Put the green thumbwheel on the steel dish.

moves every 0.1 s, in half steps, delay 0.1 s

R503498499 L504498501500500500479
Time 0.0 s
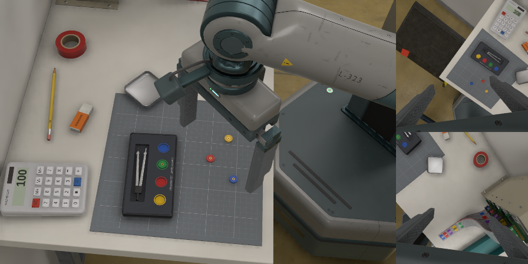C557 R492682475500600500435500576128e496628559 L519675355500600500435500576126e603625346

L497506510
L487518523500500500475
R504498501 L471540541
L458560556500500500479
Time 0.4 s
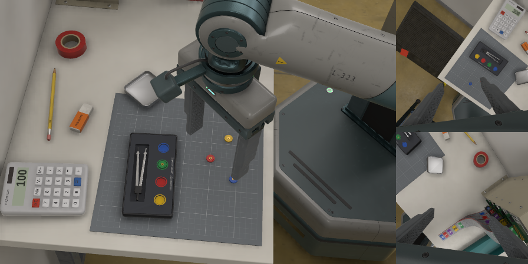C557 R492682475500600500435500576128e496628559 L516679359500600500435500576071e600627348

L450578566
L451588569499500502478
L455594565e449552543
L458596560499500502484e455550545
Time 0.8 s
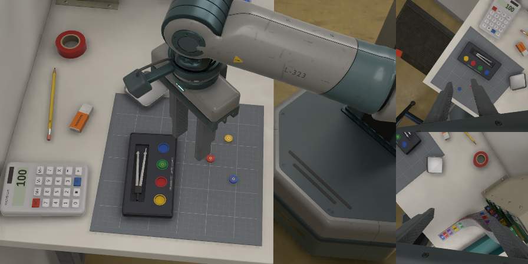C557 R491682475500600500435500576128e496628559 L507695371500600500434500576029e591635355

L460602555
L463604551
L470604543
R503496499 L477600533
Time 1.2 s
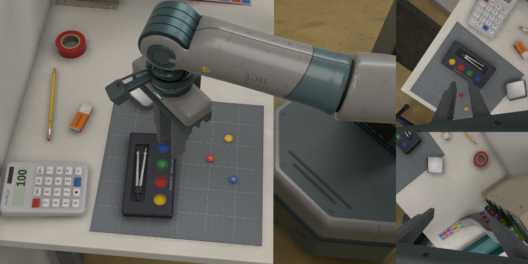C557 R492682475500600500435500576128e496628559 L500712379501600500434501576026e584645362

L485588522
L492572512
L498552508
L501534504
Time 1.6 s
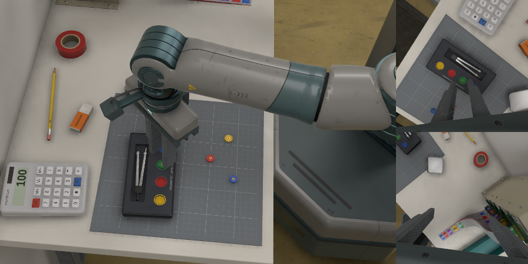C557 R492682475500600500435500576128e496628558 L498726382500600500435500576026e582654366

L502518501e496508507
hold
hold
hold
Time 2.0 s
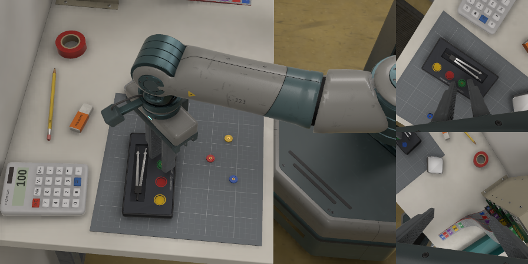C557 R492682475500600500435500576128e496628558 L498729382500600500435500576026e582655366

hold
hold
L504496501
L506494500
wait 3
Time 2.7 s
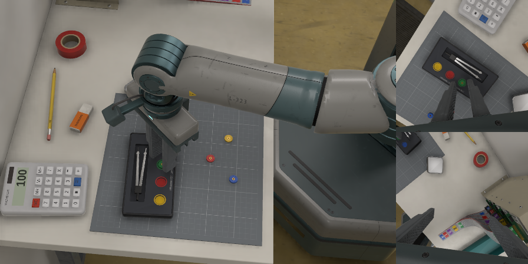C557 R492682475500600500435500576128e496628558 L498728382500600500435500576026e582654365

hold
L502500501
L502506501
L502510501
L504512501
L504512501
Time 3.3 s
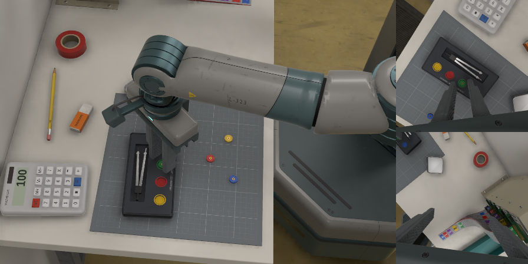C557 R492682475500600500435500576128e496628558 L498730382500600500435500576026e582655365

L504512501
L504512499
L503512499
L503512499
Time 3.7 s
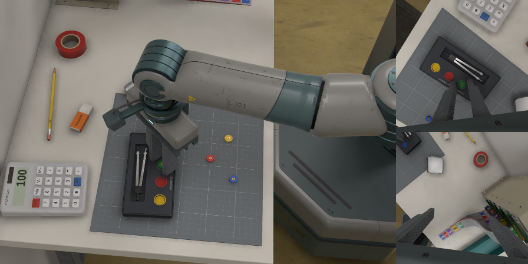C557 R492682475500600500435500576128e496628558 L498732382500600500435500576026e582657366

L503498499
hold
hold
hold
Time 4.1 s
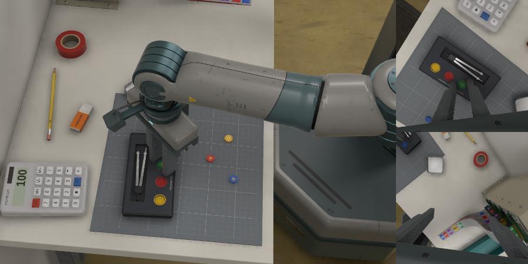C557 R491682475500600500435500576128e496628558 L498732382500600500435500576026e582657366

hold
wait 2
L504500499500500500484
hold
hold
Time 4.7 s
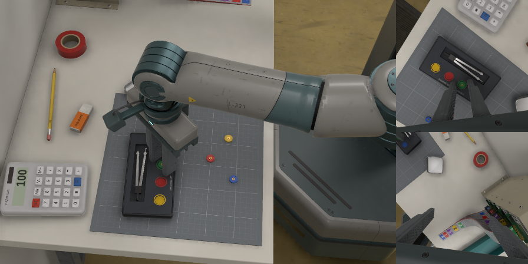C557 R492682475500600500435500576128e496628558 L498732382500600500435500576015e582657366

hold
L502500501500500500494
hold
hold
hold
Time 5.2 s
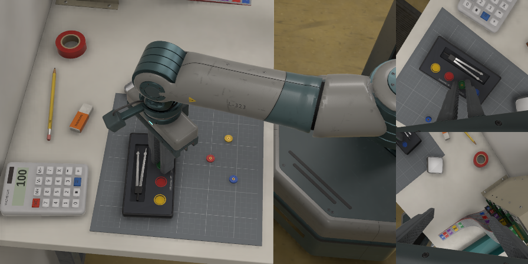C557 R492682475500600500435500576128e496628558 L498732382500600500435500576015e582657366

L504494499
L504486501
L501472509
L499460523
L493456550
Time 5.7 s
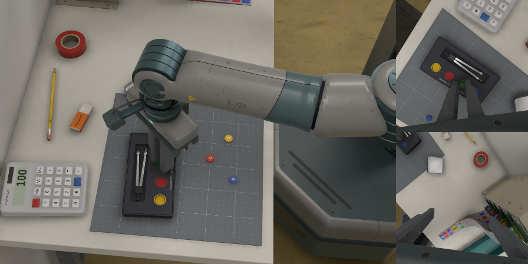C557 R492682475500600500435500576128e496628558 L498728383500600500435500576015e582655366

L489460576
L483470603
L479480621e457492577
L476496633e455498591
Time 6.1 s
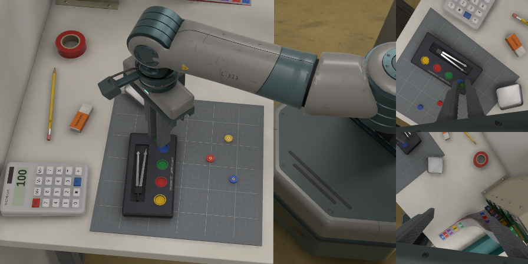C557 R492682475500600500435500576128e496628558 L494723399500600500435500576015e576653374

L478508631e456504595
L480522617e466514588
L484528598
L489530568
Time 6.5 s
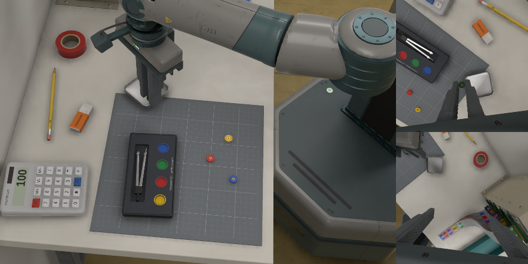C557 R492682475500600500435500576128e495628558 L490725419500600500435500576015e569654389

L493526542
L498516518
L502506507
hold
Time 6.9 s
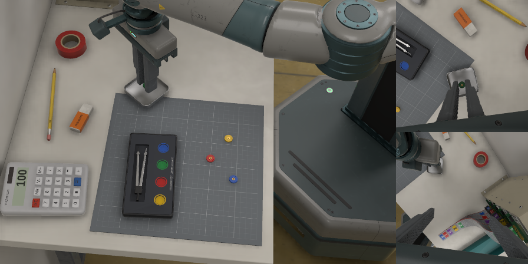C557 R492682475500600500435500576128e495628558 L489730426500600500435500576015e568656394

hold
hold
hold
L503502499
L504508499
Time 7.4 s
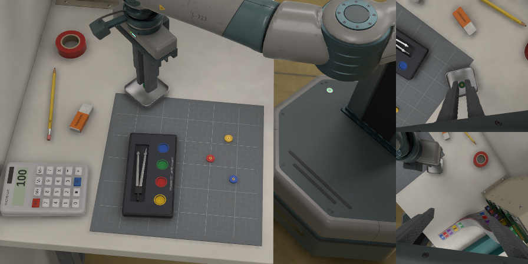C557 R492682475500600500435500576128e495628558 L489730426500600500435500576015e568656394

L504512499
L504512499
L503512499
L502512501
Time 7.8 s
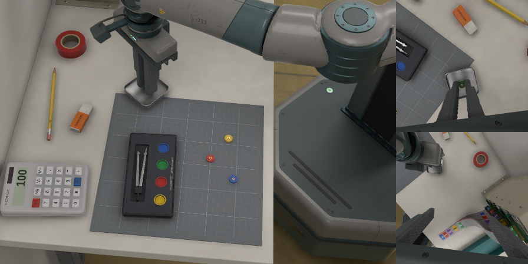C557 R492682475500600500435500576128e495628558 L489732426500600500435500576015e568658394

L504512501
L504512501
L504512499
L504498499
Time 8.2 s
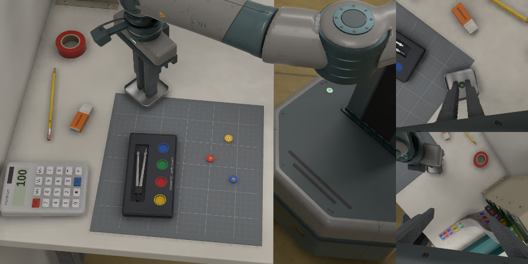C557 R492681475500600500435500576128e495628558 L489734426500600500435500576015e568659395

hold
hold
hold
hold
hold
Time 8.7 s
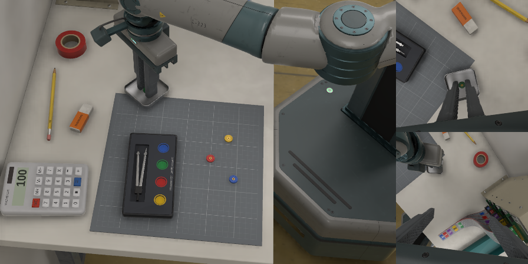C557 R492682475500600500435500576128e495628558 L489734426500600500435500576015e568659394

L503498499500500500510
L503498499500500500508
L502496501
L504480501
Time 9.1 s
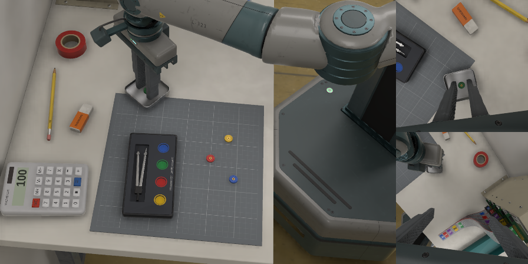C557 R492682475500600500435500576128e495628558 L489734426500600500435500576023e568659395

L504458501
L504422499
L504396499
L503386499
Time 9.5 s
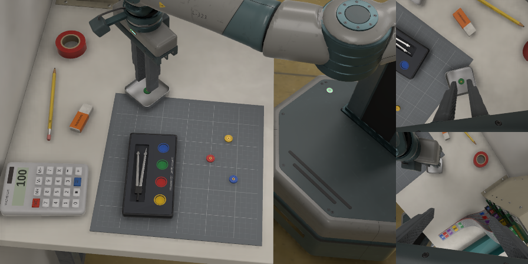C557 R492682475500600500435500576128e495628558 L489720426500600500435500576023e568653393

L504396499e500440506
L504428501
L504462499
hold
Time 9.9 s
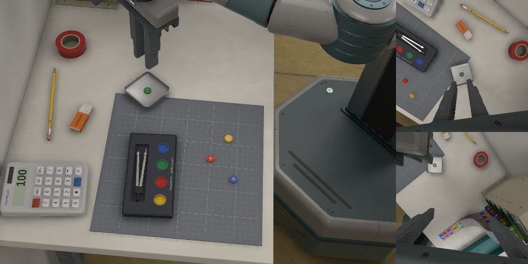C557 R492682475500600500435500576128e495628558 L489709426500600500435500576023e568645393

hold
hold
hold
hold
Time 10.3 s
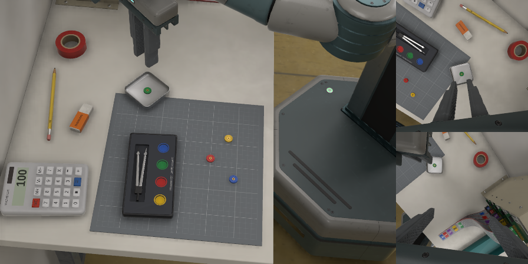C557 R492682475500600500435500576128e495628558 L489709426500600500435500576023e568644394

hold
hold
hold
hold
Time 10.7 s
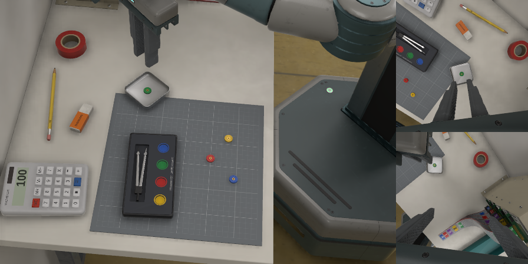C557 R492682475500600500435500576128e495628558 L489709426500600500435500576023e568644394

done
